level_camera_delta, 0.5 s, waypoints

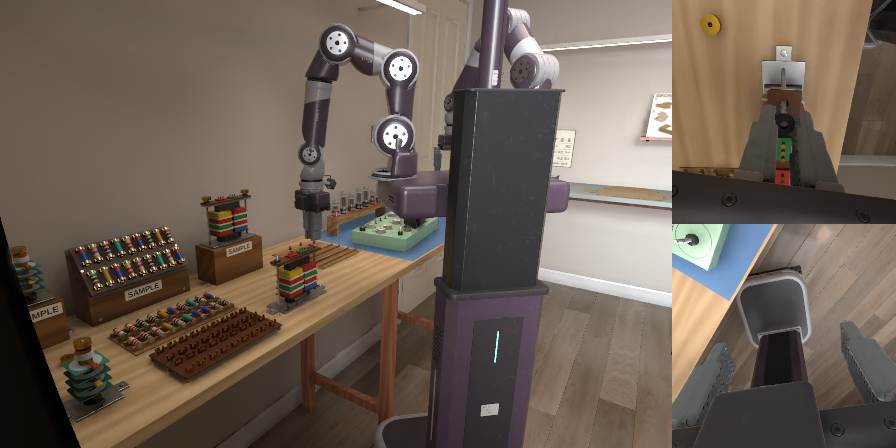R 394 195 1427, 0 100 0, 99 0 15, 94. L -65 328 1117, 0 100 0, 69 0 -72, 17. Base. Camera 498, 0 26 97, 100 0 0

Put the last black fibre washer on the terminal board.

R500500500 L503507504500500500492 B500500500
